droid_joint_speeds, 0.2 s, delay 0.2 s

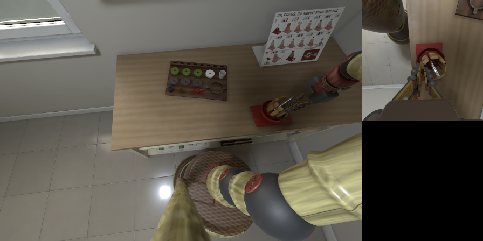R joints 31 -5 26 102 0 56 -141, 437 -239 184, 0 0 -100, 94 35 0, 6. Torso joints 174. Base. Camera 29 202 779, 35 8 -93, 23 -97 0

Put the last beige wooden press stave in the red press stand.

[0.00, 0.03, 0.04, 0.02, 0.00, -0.09, 0.00, 1.00, 0.000, 0.000, 0.000, 0.00]
